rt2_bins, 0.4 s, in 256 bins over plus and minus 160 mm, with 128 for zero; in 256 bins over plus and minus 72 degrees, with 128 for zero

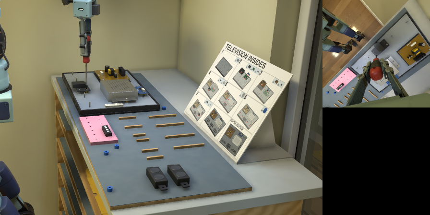R 380 218 205, 0 0 -100, 48 88 0, 30. Base. Camera 57 -1533 644, 32 88 -35, 95 -32 4

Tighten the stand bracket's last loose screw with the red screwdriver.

0 129 129 125 128 128 89 225 128 128 128
